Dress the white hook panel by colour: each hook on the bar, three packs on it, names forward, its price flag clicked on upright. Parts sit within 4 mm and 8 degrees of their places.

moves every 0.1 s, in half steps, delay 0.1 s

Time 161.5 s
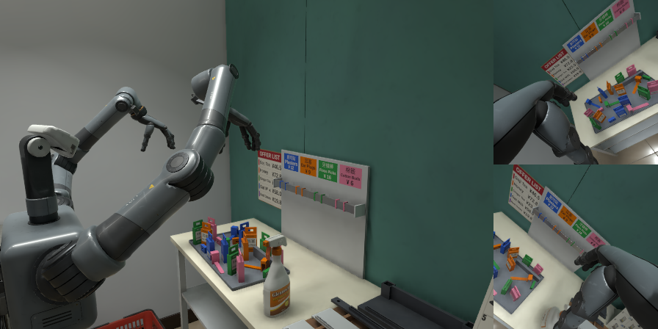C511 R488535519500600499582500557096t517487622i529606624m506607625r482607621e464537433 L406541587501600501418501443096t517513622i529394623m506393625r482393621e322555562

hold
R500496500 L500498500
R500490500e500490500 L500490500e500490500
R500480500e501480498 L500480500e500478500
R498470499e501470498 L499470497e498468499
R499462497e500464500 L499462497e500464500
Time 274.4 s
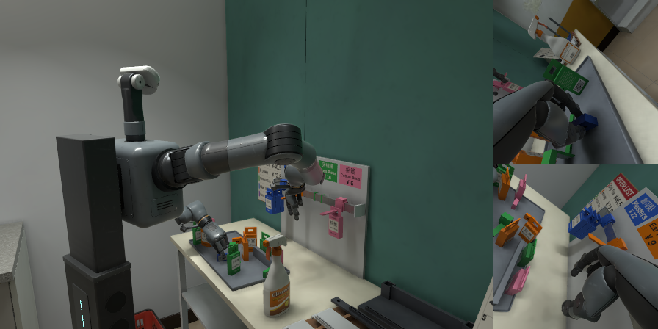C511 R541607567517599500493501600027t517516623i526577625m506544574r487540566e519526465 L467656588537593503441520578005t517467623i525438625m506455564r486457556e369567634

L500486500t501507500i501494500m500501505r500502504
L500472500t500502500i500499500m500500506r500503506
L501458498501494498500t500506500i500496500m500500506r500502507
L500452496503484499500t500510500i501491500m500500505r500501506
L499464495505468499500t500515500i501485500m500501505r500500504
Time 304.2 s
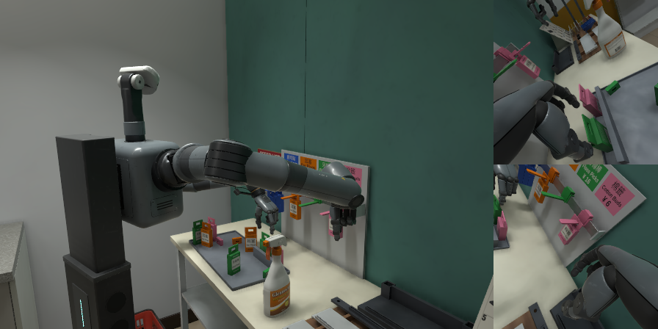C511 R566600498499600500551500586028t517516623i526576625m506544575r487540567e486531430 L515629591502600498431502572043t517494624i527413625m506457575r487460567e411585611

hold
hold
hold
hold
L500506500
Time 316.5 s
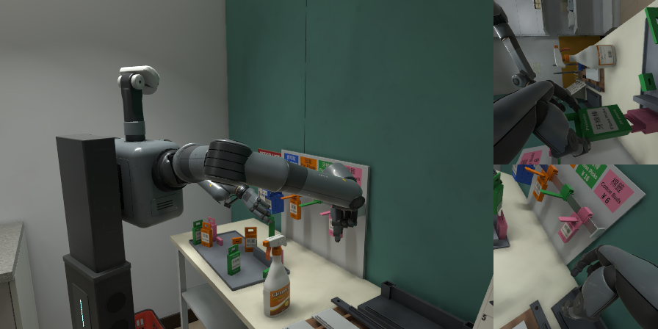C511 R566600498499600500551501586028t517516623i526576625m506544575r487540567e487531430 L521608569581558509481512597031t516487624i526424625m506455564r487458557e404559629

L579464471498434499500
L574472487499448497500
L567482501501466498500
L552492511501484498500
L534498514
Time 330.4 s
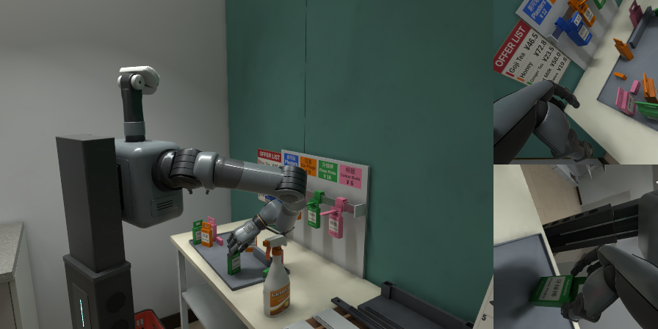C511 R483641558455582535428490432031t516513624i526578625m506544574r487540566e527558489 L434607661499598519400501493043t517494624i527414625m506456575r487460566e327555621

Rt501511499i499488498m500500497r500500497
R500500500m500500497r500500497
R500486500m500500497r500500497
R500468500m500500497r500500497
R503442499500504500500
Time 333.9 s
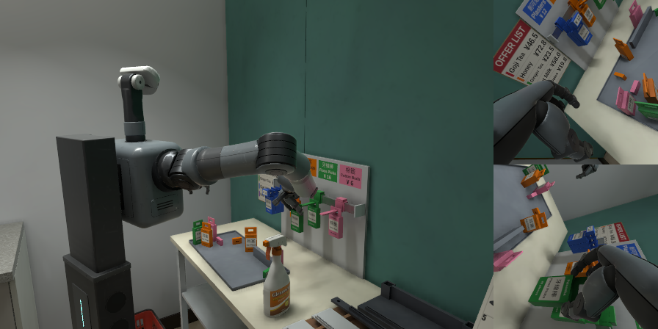C511 R542602568549582530460491591030t516514624i526577625m506544564r487542557e514530454 L434607661499598519400501493043t517494624i527414625m506456575r487460566e327555621

R520500513
R529498518
R534498521
R536498522
R534500521
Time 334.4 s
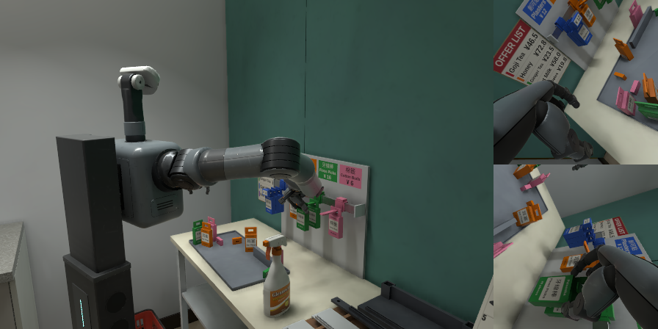C511 R549602572549582529461491592030t516514624i526577625m506544564r487542557e518534458 L435607661499598519400501493043t517494624i527414625m506456575r487460566e327555621

R532500517
R522502511
R511502505
hold
R500500500t503511499m500501499r500501499
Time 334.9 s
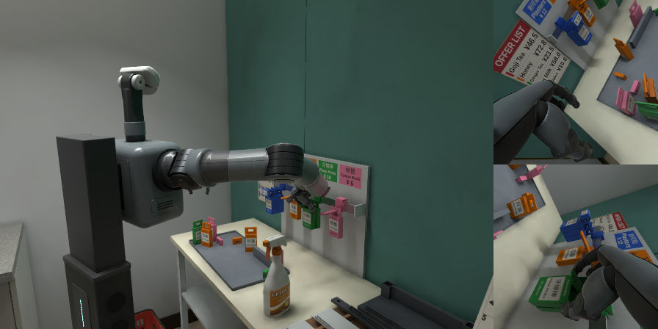C511 R555603575549582529461490592030t516514624i526577625m506544564r487542557e520537461 L434607661499598519400501493043t517494624i527414625m506456575r487460566e327555621

hold
hold
Rt501506499i499494499 L511526490510498499500
Rt499500500i500499500m500499501r500499501 L524550477523496497500
Rt499499500i500501500 L542564458529494494500
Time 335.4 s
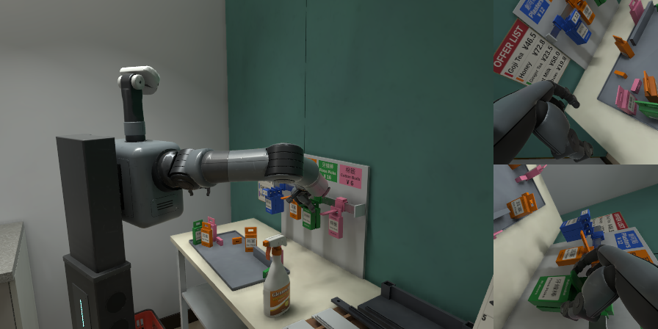C511 R555603575549582529461490592031t517513624i526577625m506545563r486543556e520537461 L437612659499597526400502491043t517494624i527414625m506456575r487460566e327560621

Rt499499500i500502500 L562564441532494494500
Rt500498500i500502500 L580544427525496497500
R498500499t500498500i500503500 L591520420518498497500
R491498495t501493500i501507500m500500504r500499503 L596506416514498497500
R481494489t501495500m500500506r500499505 L596504416513498498500
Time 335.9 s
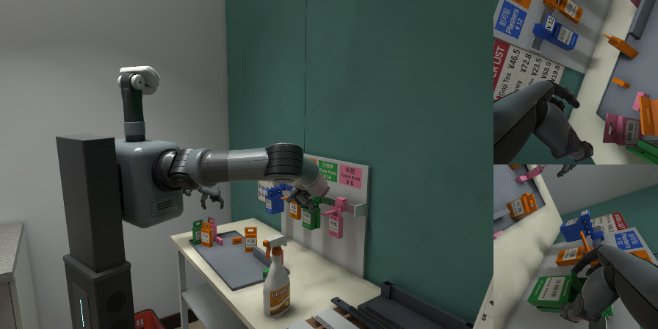C511 R554602575549582529461490592037t516509624i527582625m506544565r487542558e519537460 L458622641501589545401507488043t517494624i527414625m506456575r487460566e344587619

R464488478m500500506r500499505 L596500416512498500500
R452482468500502500500m500500506r500499506 L594502415510498499500
R455482454498506503500i500501500m500500505 L594502415511498497500
R471484440495514509500r500500503 L594504415511498497500e616524475
R496490422492524516500 L595504417510498499500e614514471
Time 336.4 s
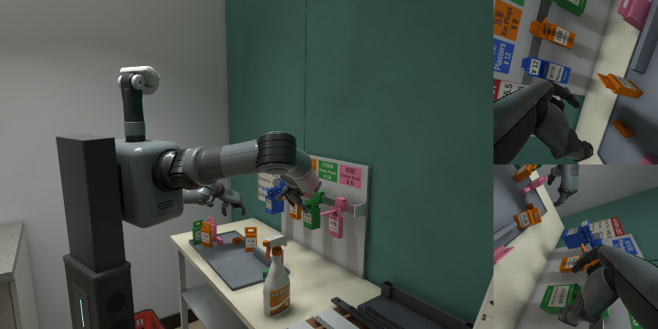C511 R544598562548585523469491595043t517506624i527586625m506544574r487540566e512527452 L487623617500584555401509486043t517494624i527414625m506456575r487460566e376599614

R517496407491532523500r500500501 L588510425510498499500e604508465
R534500394491538527500 L558526447507500500500
R543502388492542528500 L528540473
R547500385494544529500 L507532493
R547500385496546530500
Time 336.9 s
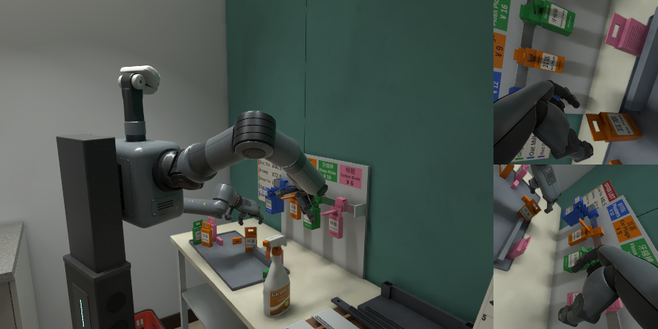C511 R552599535532595504504494600043t517506624i527586625m506544575r487540567e498516442 L498629607500581558401510486043t517494624i527414625m506456575r487460566e391601607

R548502384497546531500
R550504383500544531500
R548504387504542528500
R544504393504540524500e480500487
R533502419503530518500
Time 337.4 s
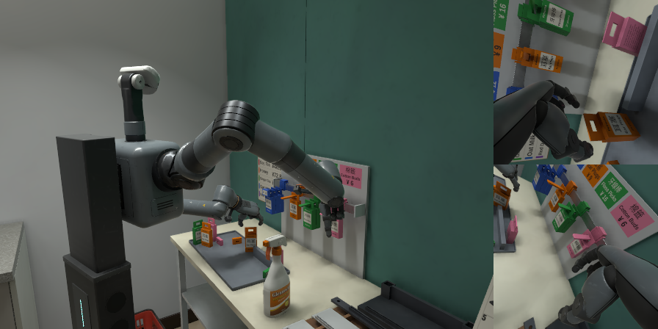C511 R564599505505600499544499590043t517506624i527586625m506544575r487540567e490512438 L498629607500582558401510486043t517494624i527414625m506456575r487460566e391602607

R519500450503518511500
R509502477501508505500
hold
hold
hold
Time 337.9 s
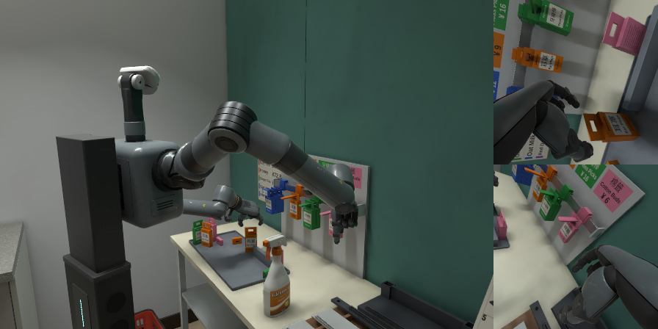C511 R566600498499600500551500586043t517506624i527586625m506544575r487540567e489513438 L498629607500582558401510486043t517494624i527414625m506456575r487460566e391602607

hold
hold
L500506500
L500514500
L500526500
L500536500
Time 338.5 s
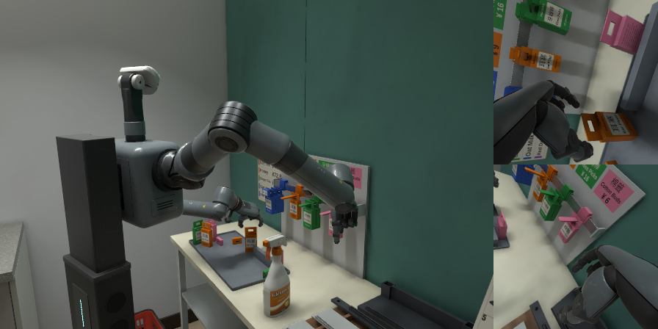C511 R566600498499600500551500586043t517506624i527586625m506544575r487540567e489513438 L498632607500582558401510486043t517494624i527414625m506456575r487460566e390602607

L499542502501500498500
L499540502t500499500i500503500
L499530502t500493500i499508500
L500518500t500490500i499512500
L500510500t500490500i499512500
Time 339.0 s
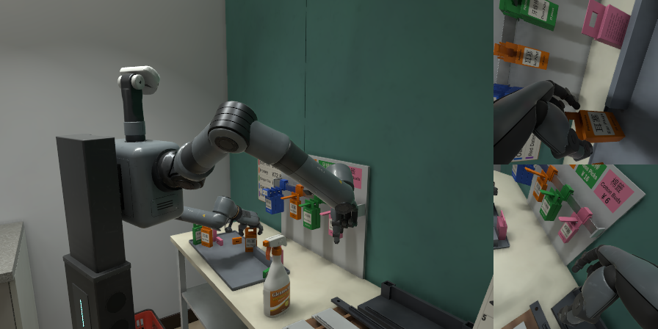C511 R566600498499600500551500586043t517506624i527586625m506544575r487540567e489513438 L498641608501581558402511486033t517488624i526421625m506456575r487460566e389604605

Lt500491500i500505500
Lt501500500i500503499
Lt501496500i499507499m500500497r500500498
Lt501493499i499511498r500500497
Lt501492499i499510498m500500497r500500497
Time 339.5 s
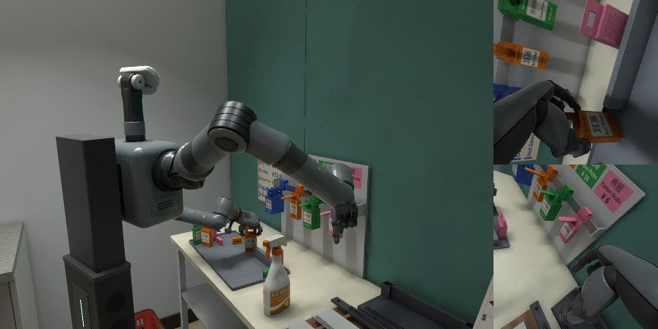C511 R566600498499600500551500586043t517506624i527586625m506544575r487540567e489513438 L498641608501581558402511486031t516487624i526424625m506456573r487460565e389604605

L500496500t502489499i499512498m500500497r500500497
L500476500m500500497r500500497
L501450498500504500500t502488499m500500497r500500497e507486516
L511430490500518500500i499510499m500500497r500500497e504476528
L520422482500534500500e504470535
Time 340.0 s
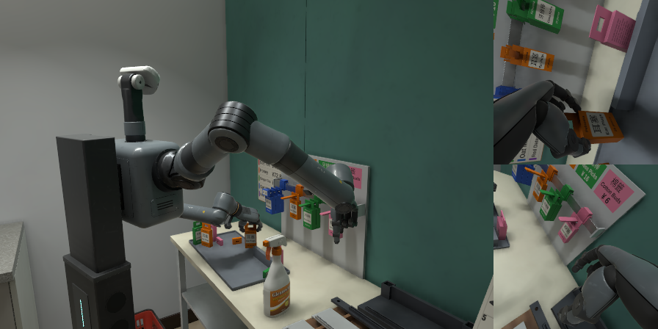C511 R566600498499600500551500586043t517506624i527586625m506544575r487540567e489512438 L499632607504581558401511492031t516487624i526425625m506456568r487460560e389601608

L529424471500552500500m500500497r500499498e502462543
L538428465500566500500
L542432462500574500500t502489499i499511498m500500497r500499498
L544434463500576500500
L545434464499574502500
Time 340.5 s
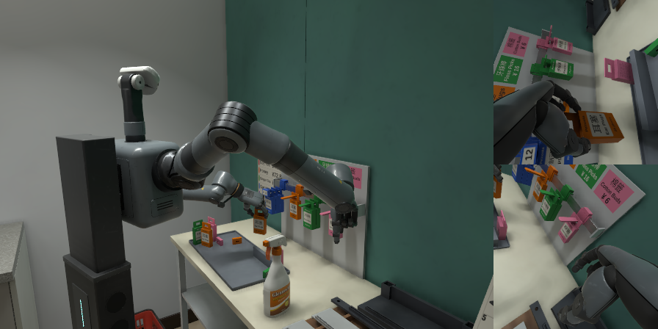C511 R566600498499600500551500586043t517506624i527586625m506544575r487540567e489513438 L510613597536581547413510549031t516487623i526425625m506456564r487459557e391587621

L545436469497568501500m500499499r500499499
L550450484498552499500
L553468502498536499500
L545484511
L533494515498506499500
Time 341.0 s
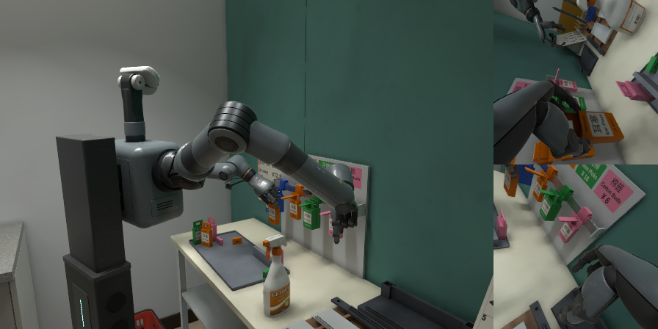C511 R566600498499600500551500586043t517506624i527586625m506544575r487540567e489513438 L524602594551581528441510580031t517487624i526425625m506455563r486458556e402568627

L517498510
hold
L499500502
hold
hold
L502500501
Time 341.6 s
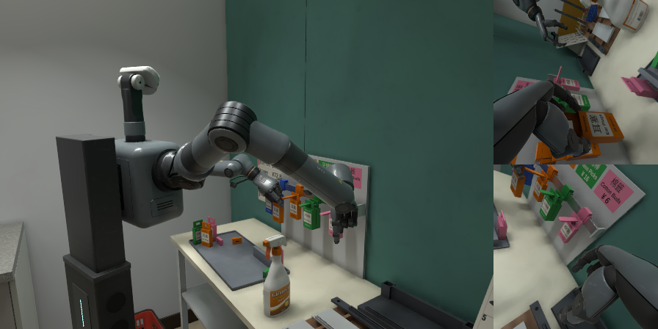C511 R566600498499600500551500586043t517506624i527586625m506544575r487540567e489513438 L526602595552581527441511580031t517487624i526425625m506455563r486458556e403567627

L503500502500498500500
L508500502
L513500506500498500500
L523500512
L530500516
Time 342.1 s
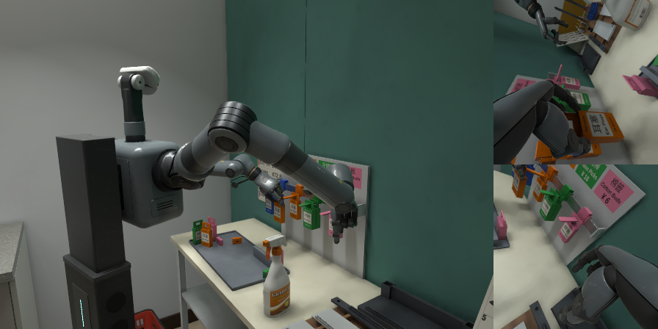C511 R566600498499600500551500586043t517506624i527586625m506544575r487540567e489513438 L528602596551581528440511579031t517487624i526425625m506455563r486458556e406566626

L535498519501500498500
L536498522
L536498522
L531500519
L520502513
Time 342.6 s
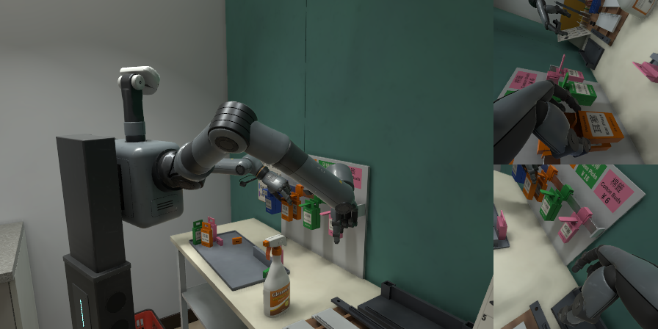C511 R566600498499600500551500586043t517506624i527586625m506544575r487540567e489513438 L538602602552581528440511579031t517487624i526425625m506455563r486458556e413564622

L510502506
hold
hold
R491500506499492497500 Lt502492500i499508499
R484504514498480496500 Lt501497500i500503500
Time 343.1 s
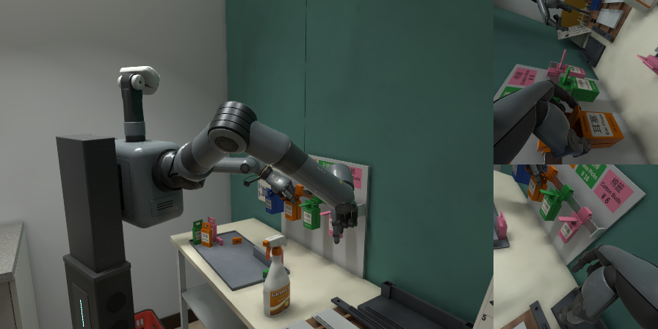C511 R566600498500600500551500586043t517506624i527586625m506544575r487540567e489513438 L540602603552581528440511579031t517487624i526425625m506455563r486458556e414564621

R473508528498460492500 Lt500501500i500499500
R463510538498444487500 Lt500501500i500499500
R454512545499436486500 Lt500502500i500498500
R450514547499432486500 L498500499t500502500i500498500
R451514545502430485500 L491496495t500505500i501493500m500500502r500501502
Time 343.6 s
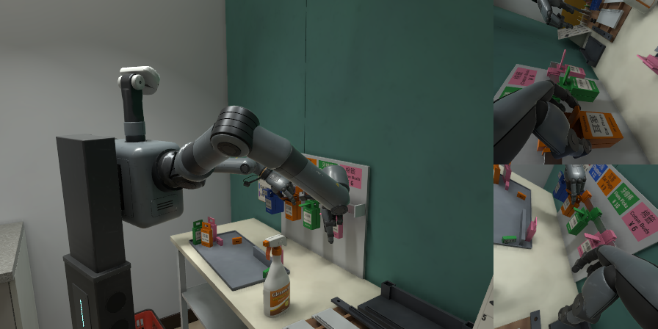C511 R557602507510599501508498600043t517506624i527586625m506544575r487540567e492516437 L540602603552581528440511579035t517490624i526422625m506455563r486458556e414564621

R453514546507428485500 L480492487t500506500i501491500m500501506r500501505e483496513
R452514544508430486500 L461486479t500503500m500500506r500500506e468496522
R451514545508430486500 L447482472499498502500i500497500m500500506r500501506
R451514545510430487500 L436484482497488505500m500500506r500501505
R454514545511432490500 L429490497495478509500r500501504
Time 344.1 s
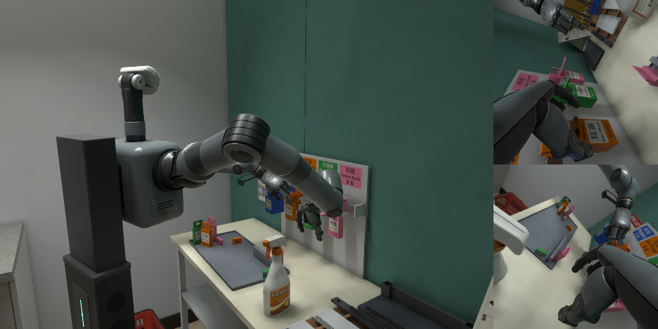C511 R545606520518597517444496583043t517506624i527586625m506544575r487540567e499520441 L530599598551581529439511578044t516494624i527413625m506456571r487459563e405564627

R453514546511432493500 L426498521491462515500
R454514549513436494500 L423506542485448521500m500500501
R451514554513440494500 L420510559482444522500
R446514558512444496500 L414512567481444519500m500500501
R439512561510450499500 L411512572482450515500
